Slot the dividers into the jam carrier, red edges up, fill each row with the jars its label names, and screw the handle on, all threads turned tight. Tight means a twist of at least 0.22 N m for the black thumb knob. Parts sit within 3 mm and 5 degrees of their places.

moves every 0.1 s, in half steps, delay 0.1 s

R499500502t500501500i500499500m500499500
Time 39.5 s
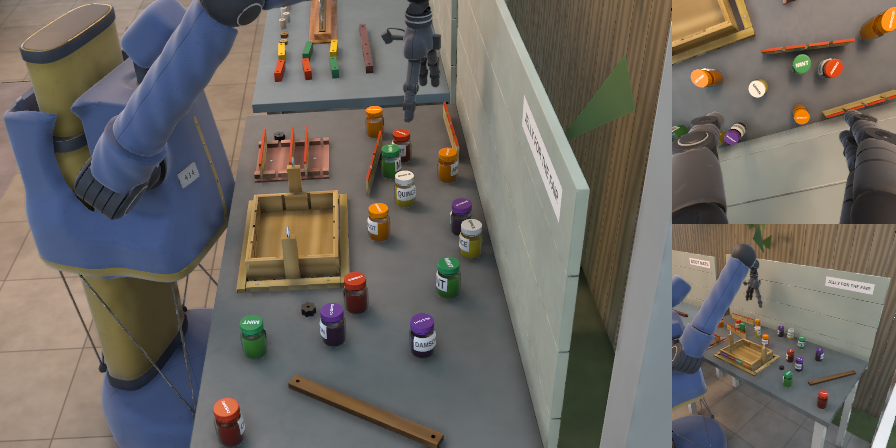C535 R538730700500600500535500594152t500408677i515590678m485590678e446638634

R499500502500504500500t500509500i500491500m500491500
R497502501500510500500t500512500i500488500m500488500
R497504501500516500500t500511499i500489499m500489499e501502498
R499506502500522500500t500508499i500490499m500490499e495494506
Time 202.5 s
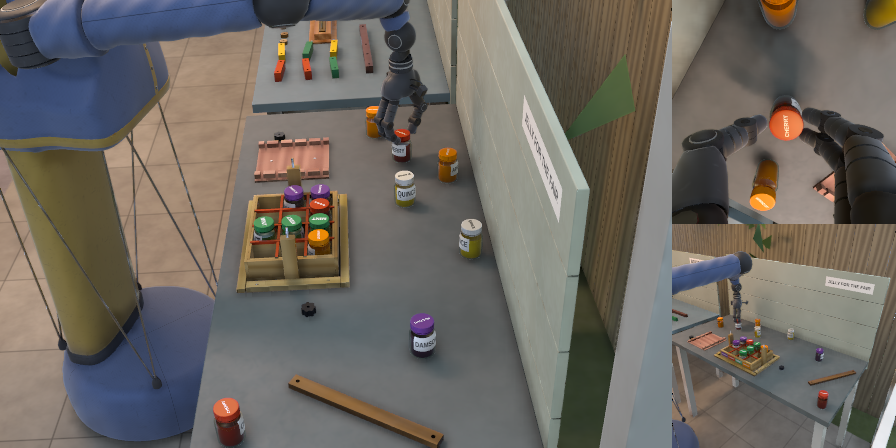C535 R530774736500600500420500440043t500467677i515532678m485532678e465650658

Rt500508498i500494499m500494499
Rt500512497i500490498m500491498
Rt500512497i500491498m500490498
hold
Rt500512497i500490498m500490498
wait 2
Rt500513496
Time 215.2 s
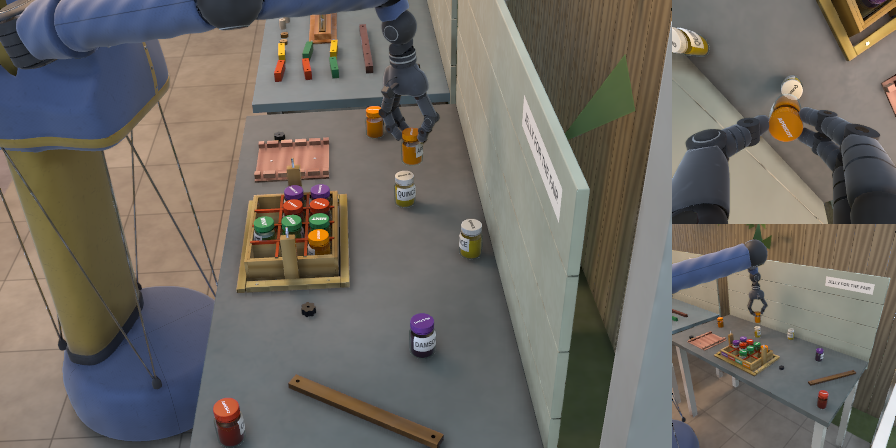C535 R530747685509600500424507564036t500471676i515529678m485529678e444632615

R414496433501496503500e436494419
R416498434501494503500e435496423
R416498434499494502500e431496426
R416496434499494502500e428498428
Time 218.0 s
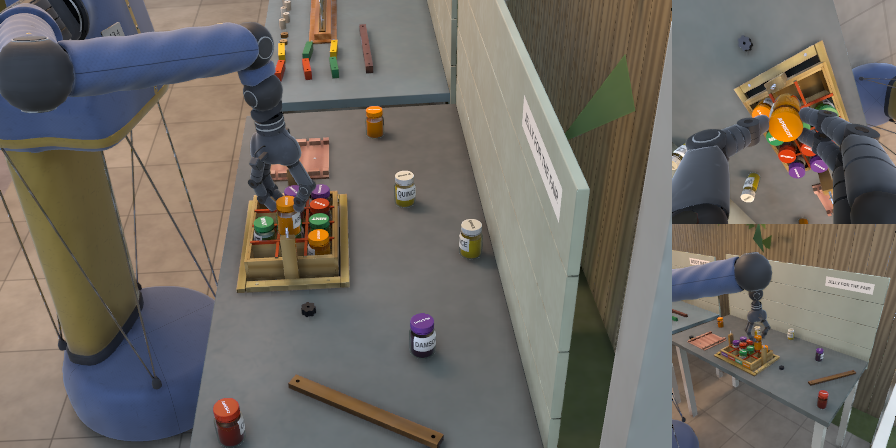C535 R461749624508600501414506551036t500471676i515529678m485529678e375636555

hold
hold
R498518504
R498538504
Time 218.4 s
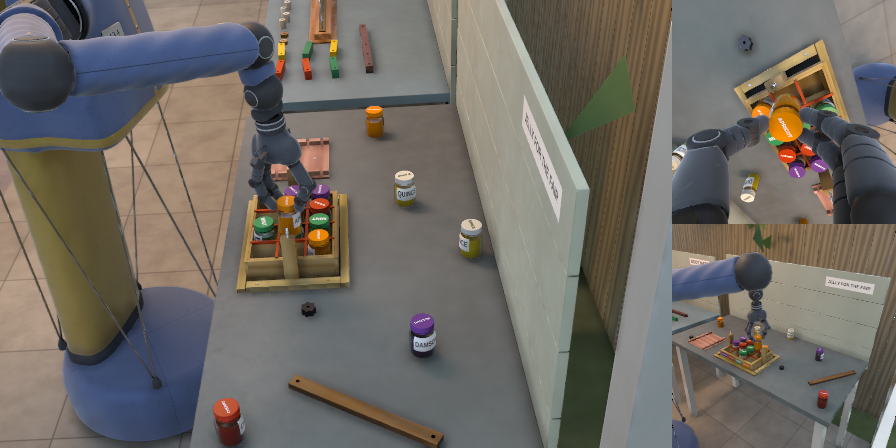C535 R461750624508600501414506551036t500471676i515529678m485529678e375636556

R498550504
R498552504e510522498
R496550503
R499544502
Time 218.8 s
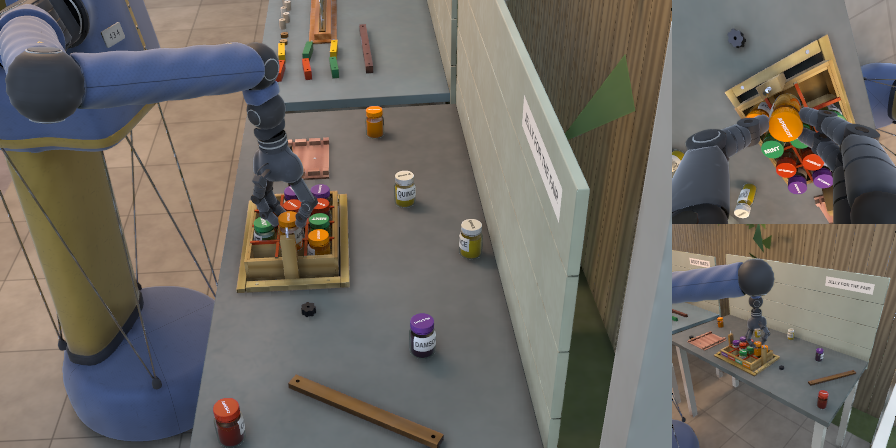C535 R461761625507600501414506551036t500471676i515529678m485529678e378641555

R497544501
R499544502
R498532504
R499518502t500510497i500492498m500492498
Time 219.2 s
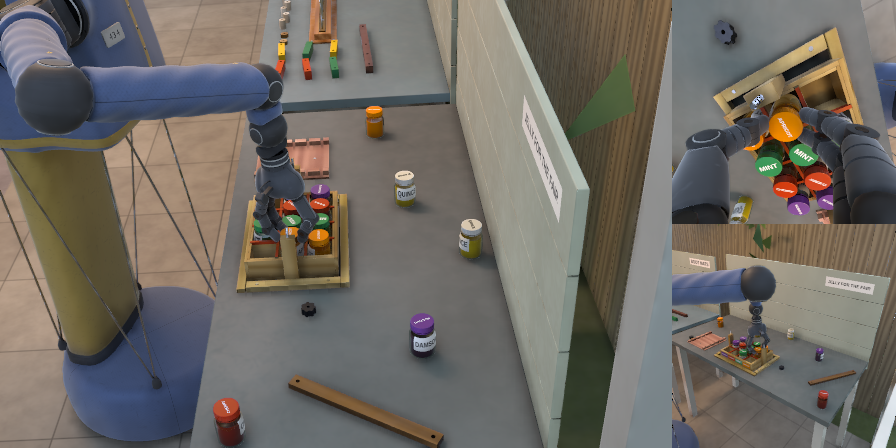C535 R461771625507600501414506551036t500471676i515529678m485529678e380646555

Rt500503499i500497499m500497499
R498500504t500499500i500501500m500501500
Rt500498500i500502500m500502500
Rt500498500i500503500m500503500
hold
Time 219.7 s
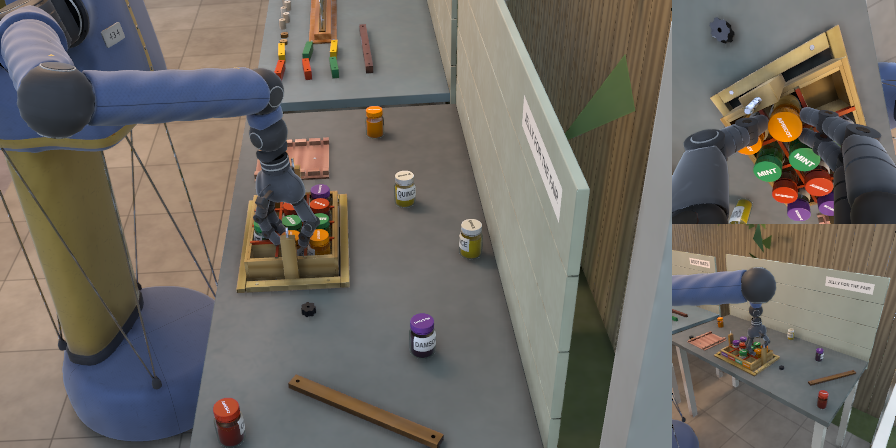C535 R461773625507600501414506551040t500468676i515530678m485531678e381648555

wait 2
R498498504t500499500
R497496505t500503500i500497500m500496500
Rt500504500i500496500m500495500
Rt500504500i500496500m500495500
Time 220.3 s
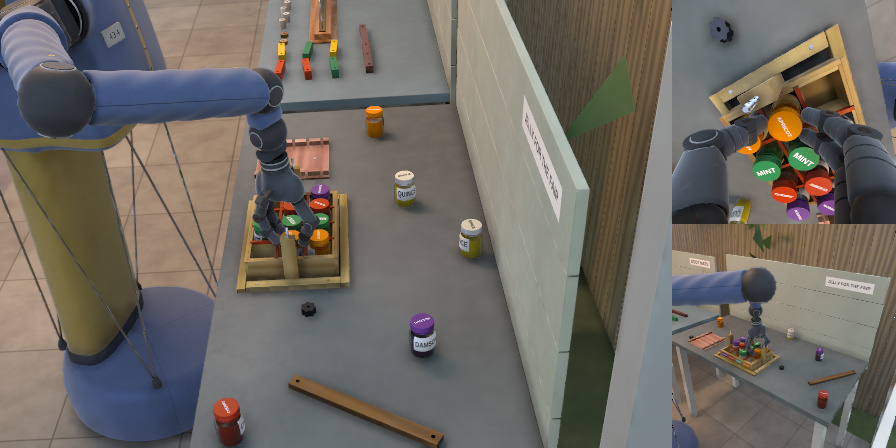C535 R461773625508600501414506551040t500468676i515531678m485531678e381648555

Rt500499500i500501500m500499500
Rt500505499i500497500m500497499
Rt500511497i500493498m500493498
Rt500515495i500490497m500490497
Rt500513496m500490497
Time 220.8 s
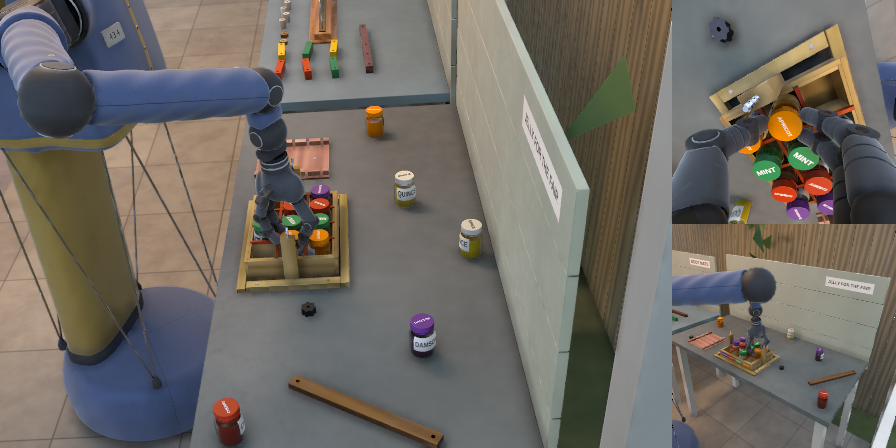C535 R461773625507600501414506551037t500470676i515529678m485529678e381648555

Rt500513496i500489497m500489497
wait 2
R497496501
R498494499
R498496499
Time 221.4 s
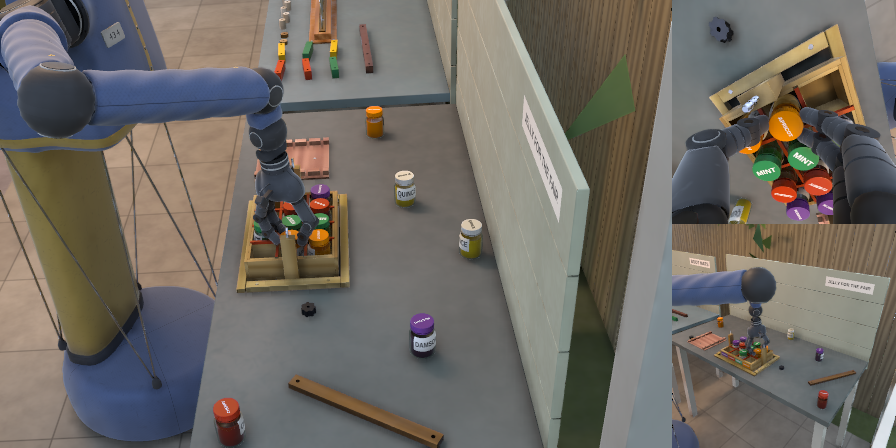C535 R460773625507600501414506551035t500471676i515529678m485528678e381648555

R497502501t500510497i500492498m500492498e498498499
Rt500503499i500497499m500497499e500498500
Rt500499500i500501500m500501500
Rt500498500i500502500m500502500
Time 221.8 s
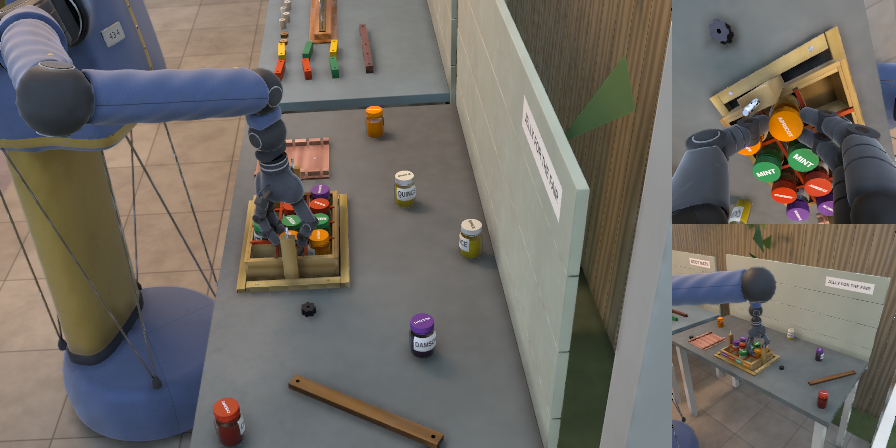C535 R460773625507600501414506551036t500470676i515529678m485529678e380647555

Rt500498500i500503500m500503500
Ri500502500m500502500
Ri500501500
Rm500501500
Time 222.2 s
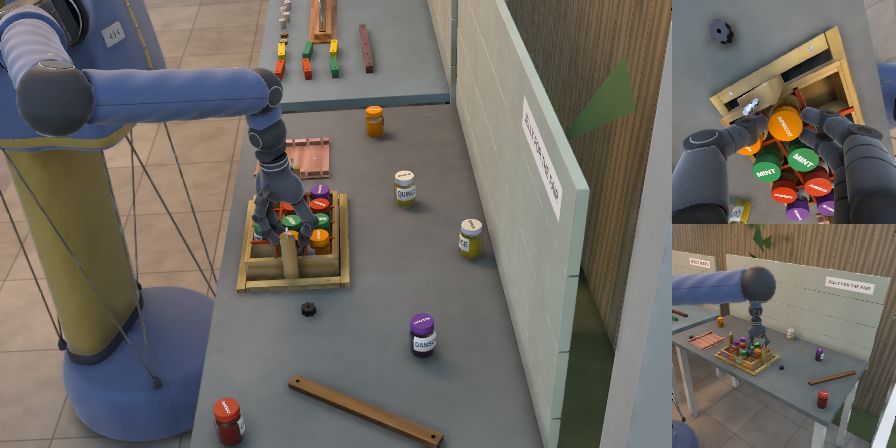C535 R460773625507600501414506551042t500468676i515532678m485531678e380647555

Rt500499500
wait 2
R499482502
R499460502t500495500i500504500m500504500
R500438500
R504422495499500502500e487458505
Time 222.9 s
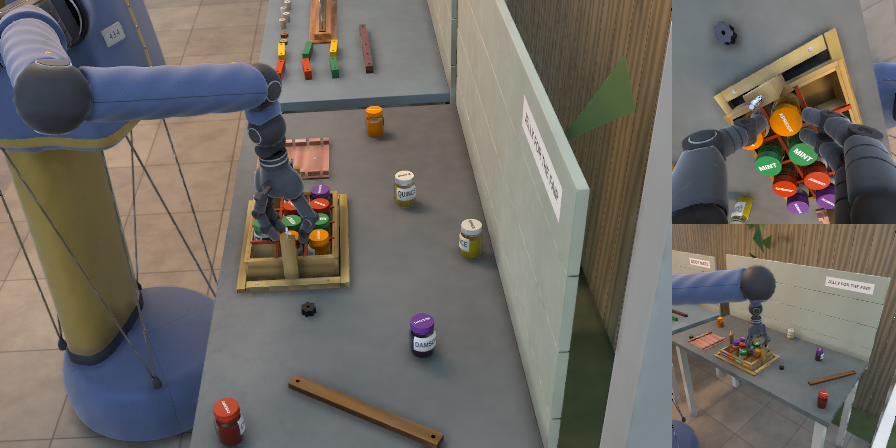C535 R460769625508600502414506551045t500465676i515533678m485533678e379646555

R517414484e489452508
R530418470498500504500
R546442449
R559468435
